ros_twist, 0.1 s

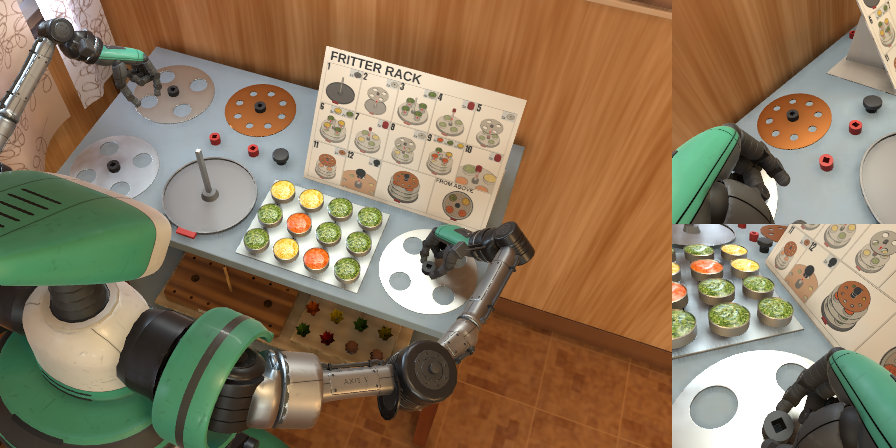R 533 -360 18, -31 27 -91, 65 76 0, 13, tips 15 27 125, 15 66 126, 6 43 74, -10 40 66, -21 39 59. L 591 338 154, -17 -37 -91, -91 42 0, 20, tips 15 -22 124, 15 -71 126, 6 -44 75, -10 -40 67, -21 -39 60. Base. Camera -187 -507 1213, 51 25 -83, 43 -90 -1

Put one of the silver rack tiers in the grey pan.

right_twist: {linear: {x: 0.002, y: 0.002, z: 0.010}, angular: {x: 0.00, y: 0.00, z: 0.00}}
right_gripper: {position: 0.000}
right_thumb: {thumb_x: 0.000, thumb_y: 0.020, thumb_z: -0.005}
right_index: {index_x: 0.000, index_y: -0.020, index_z: -0.004}
right_middle: {middle_x: 0.000, middle_y: 0.000, middle_z: 0.000}
right_ring: {ring_x: 0.000, ring_y: 0.000, ring_z: 0.000}
right_little: {little_x: 0.000, little_y: 0.000, little_z: 0.000}
left_twist: {linear: {x: 0.000, y: 0.000, z: 0.000}, angular: {x: 0.00, y: 0.00, z: 0.00}}
left_gripper: {position: 0.020}
left_thumb: {thumb_x: 0.000, thumb_y: 0.000, thumb_z: 0.000}
left_index: {index_x: 0.000, index_y: 0.000, index_z: 0.000}
left_middle: {middle_x: 0.000, middle_y: 0.000, middle_z: 0.000}
left_ring: {ring_x: 0.000, ring_y: 0.000, ring_z: 0.000}
left_little: {little_x: 0.000, little_y: 0.000, little_z: 0.000}
cmd_vel: {linear: {x: 0.000, y: 0.000}, angular: {z: 0.00}}
